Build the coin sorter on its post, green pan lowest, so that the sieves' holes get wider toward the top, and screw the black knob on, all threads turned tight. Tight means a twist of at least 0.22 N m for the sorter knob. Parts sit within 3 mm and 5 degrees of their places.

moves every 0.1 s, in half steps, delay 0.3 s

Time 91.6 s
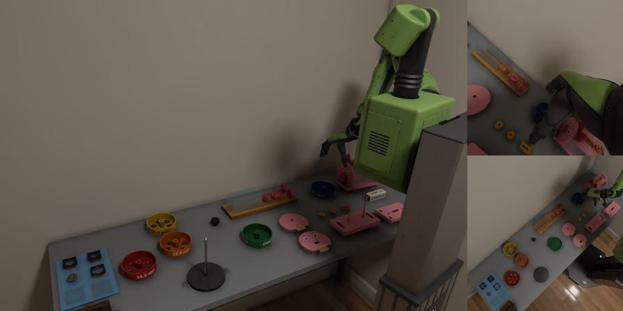C525 R607661585500600500439500579096t515488623i521606624m504606625r487607622e651548584

hold
B500500504
B500500515
B500500531
R496500499 B500500546
B500500558
R496500499 B500500567
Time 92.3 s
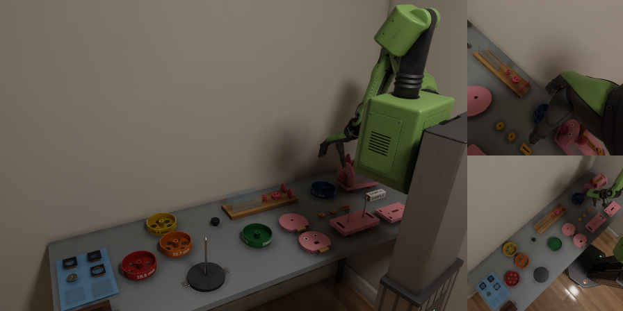C525 R604661585500600500437500578096t515488623i521606624m504606625r487607622e649548585

B500500573
B500500574
B500500573
B500500569
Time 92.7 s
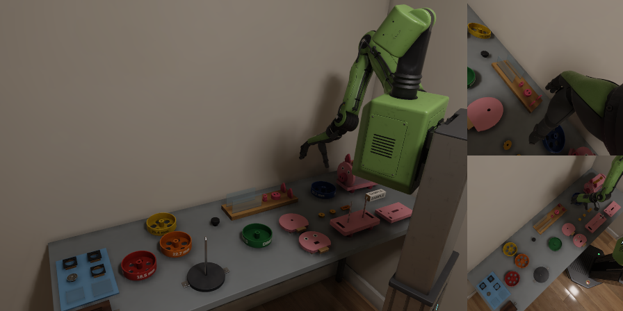C525 R583661580500600500424500566096t515488623i521606624m504606625r487607622e629548588

B500500561
B500500550
B500500536
B500500521
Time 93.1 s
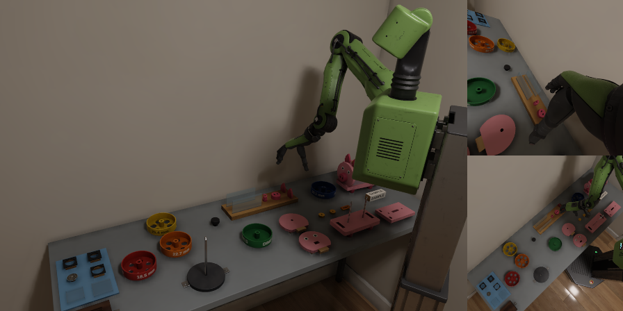C525 R560661570500600500412500548096t515488623i521606624m504606625r487607622e603548587

R502500501 B498500511
R503500503 B489500516
R502498501 B476499533
B466499549
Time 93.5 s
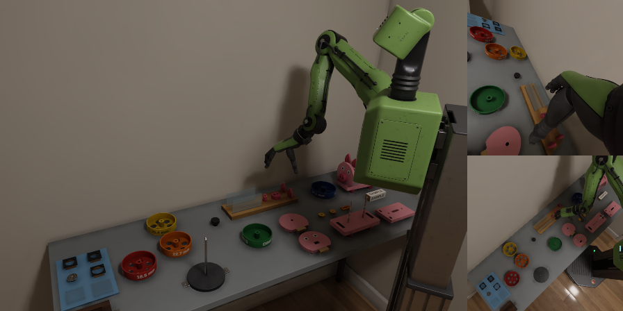C525 R550661564500600500408500540096t515488623i521606624m504606625r487607622e589548584

B463498553
R503496495 B467499547
B477499532
R495504506
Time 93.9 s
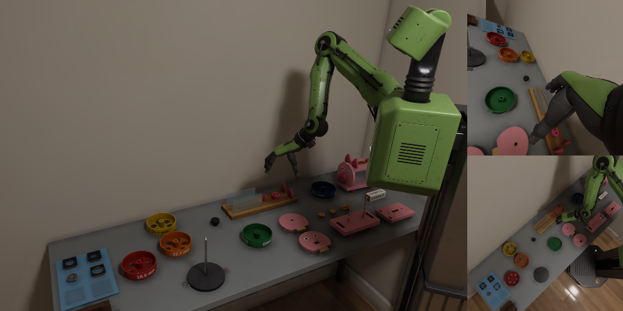C525 R551662553500600500405500530096t515488623i521606624m504606625r487607622e588548578

hold
hold
hold
hold
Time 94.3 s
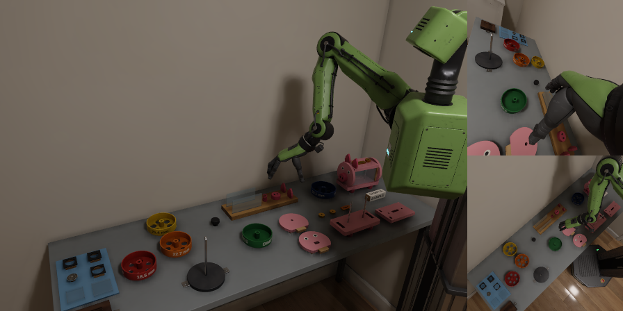C525 R552661544500600500403500523096t515488623i521606624m504606625r487607622e586548571

hold
hold
Ri501500500r500487501
Ri502500500m501500500r500460494
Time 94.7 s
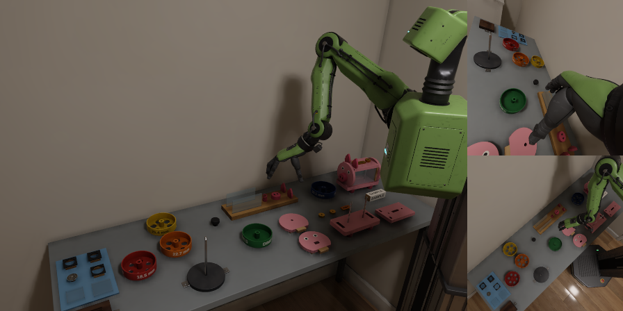C525 R552661544500600500403500523096t515488623i521606624m504606625r487607622e586548571

Rm502500500r502439468
Ri502500500m502500500r503448451
Rr503474452
hold
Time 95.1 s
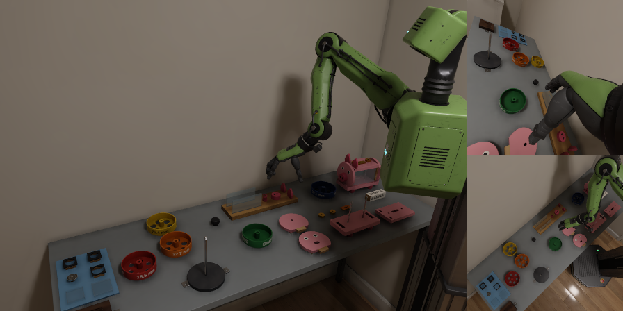C525 R551661545500600500403500523096t515488623i522605624m504606625r487579620e587548571

Rr500501490
Rt500501501i500497501m500498500r500500497
R503500503492502500500t500510501i500487501m500490500r500500499
R505502509479506500500t500511501i500485501m500488500
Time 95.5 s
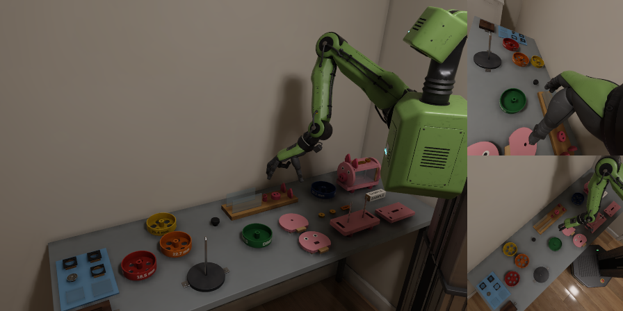C525 R552661544500600500403500523096t515488623i524605624m506606625r490540567e587548571

R506502515466508504500t500515501i500488500m500488500
R509502516457508511500t500513500i500490499m500488500
R510502512458508519500t500513500i500489500m500488500
R509504508461506524500t500513500i500488500m500488500
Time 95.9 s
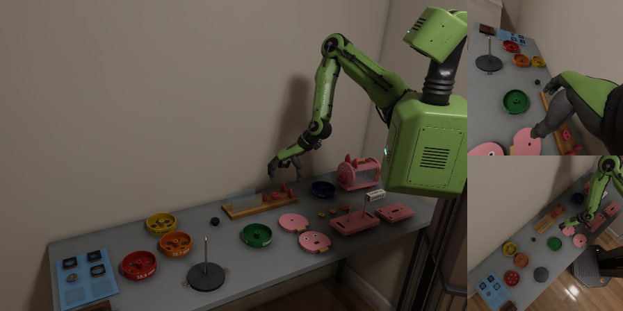C525 R552662545499599486403503526078t515499624i524590626m506595625r490540566e599552580

R506506505467506529500t500512500i500488500m500488500
R503510503472510533500t500510500i500488500m500488500
R501516504479514535500t500509500i500495500m500489500
R499522504487518535500t500502500i500496500m500495500
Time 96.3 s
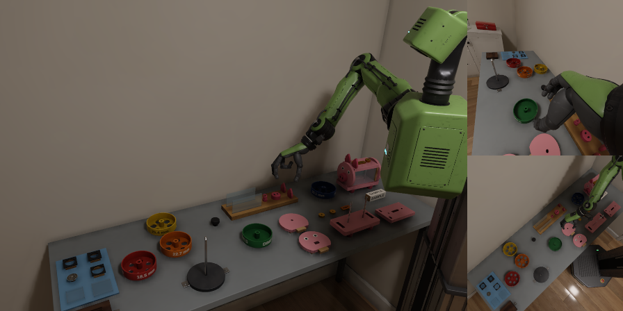C525 R553662547483590459405496530048t515515624i524577625m506580625r490540566e633576591

R495530504493522531500t500503500m500496500
R490538501496526528500t500500499m500499500
R483548499500532523500t500507499i499496499m500496499r500500499
R479560498502536514500t500499500i500499500m500499500r499500500
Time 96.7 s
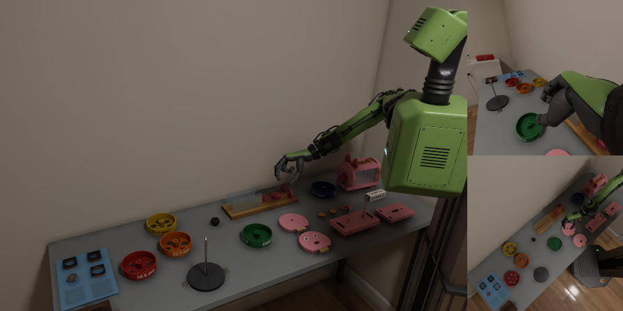C525 R552665547459579453411479541034t515522624i524570625m506570625r490540566e654601585

R472572491503538503500t500505499i500497499m500497499r500500499
R461584482503536491500t500499501i500502501m500501501r500500501
R452590470500532479500m500501500
R446590459493524471500
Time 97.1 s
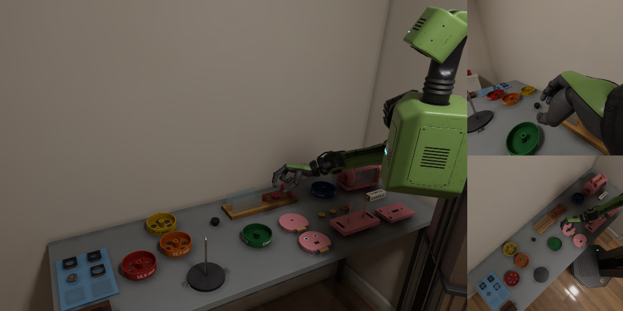C525 R548676548439572465427467560028t515525624i523568625m506568625r490540566e667635561

R443582454490516465500
R440576451488508460500
R450562458488502466500
R464548471491500476500
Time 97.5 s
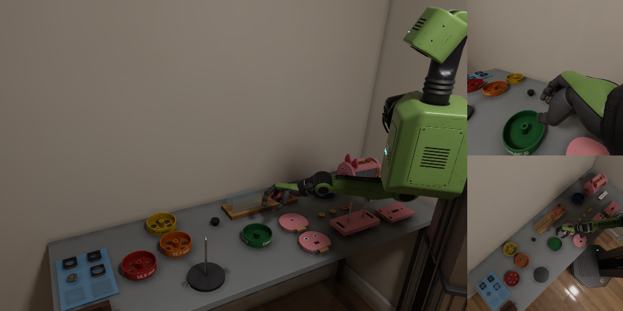C525 R537695542445580476437479575030t515524625i523569626m506568625r490540567e656660529

R481530485495498485500
hold
R500500500499500498500
hold
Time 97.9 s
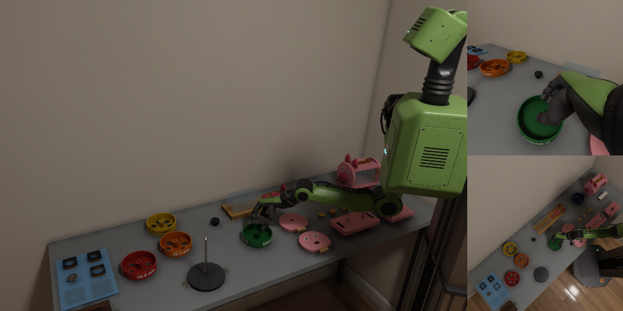C525 R528708534464589471436499577030t515524625i523569626m506569625r490540567e636666515

hold
R501520502t500502499i500498499m500499500
R501540502t500505499i500495499m500496500
R502544501t500505499i500497499m500499500r500500499
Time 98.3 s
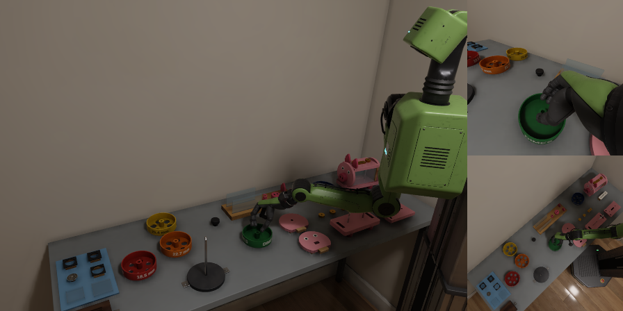C525 R528708533466589471436500576030t515524625i523569626m506569625r490540567e634667514

R500534500t500502500i500498500m500498500
R500520500t500501500
Rt500505499i500498500m500497499r500500498
Rt500499500i500501500m501500500r500500501
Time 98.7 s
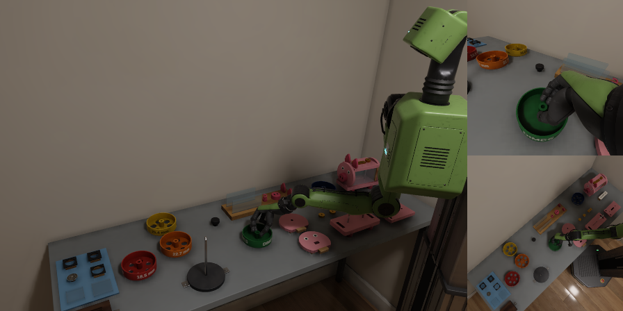C525 R528715534466589470435500576022t515529624i523566625m506566625r490540566e634667514

Rt500504500i500498500m500498500r500500499
Rt500501501i500497501m500496501r500500501
Rt500502501
Rt500503500i500495500m500495500
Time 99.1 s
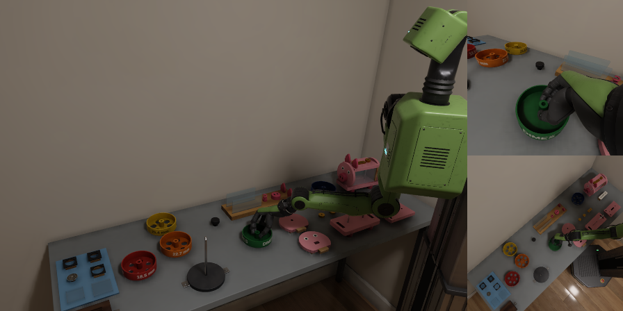C525 R528717534465589470435500576020t515530624i523565625m506565625r490540566e633667514

Rt500499500i500493500m500500499
Rt500502499i500498499m500499499
Rt500507499i500497499m500497499r500500499
Rt501513497i499496498m500495499r500500497
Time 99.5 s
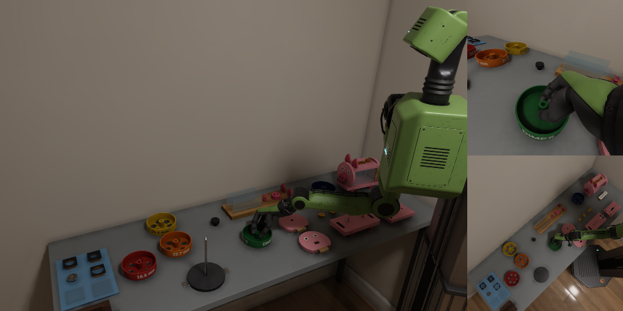C525 R528717534465589470435500576015t515531625i524561626m506561626r490540566e633667514

Rt501508498i499497499m500497499
Rt501508498i499496499m500496499r500500497
Rm500496498r500500497
hold
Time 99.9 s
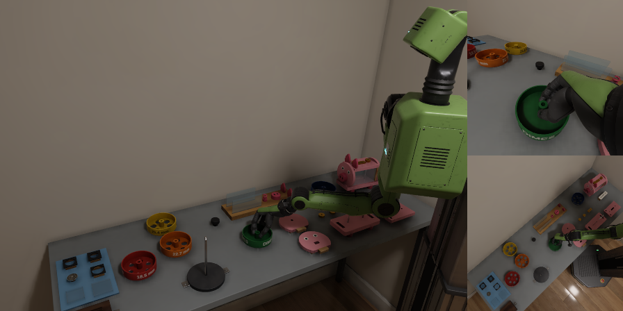C525 R528717534465589470435500576013t515532624i524561626m506561625r490540563e633667514

Ri499495498r500500497
R500496500t501509497r500501497
R500474500
R499446502500502500500r500501498
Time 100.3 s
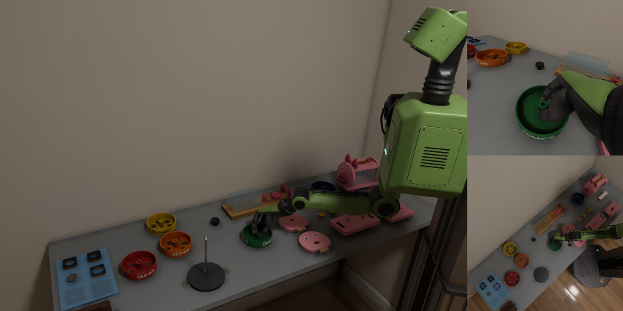C525 R528717534465589470435500576013t515532625i524561626m506560625r490540561e633667514

R498422507498506499500t501510497m500496498r500501498
R499408511498508499500m500495498
R500402515498510499500t501511497i499494498r500501499
R502400520499510498500r500501499
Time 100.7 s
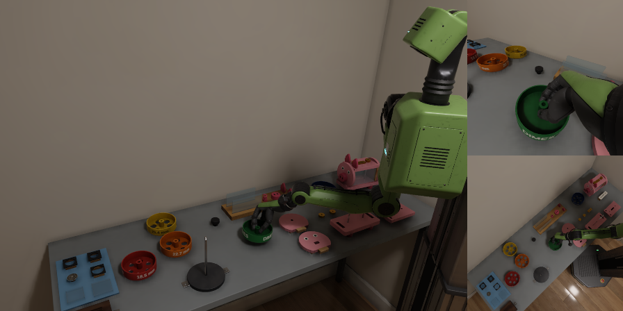C525 R528709534465589471436501577013t515532624i523560625m506560625r490541558e634667515

R505402526501512498500
R507406531501512498500
R508414533504512499500
R508424533504512499500
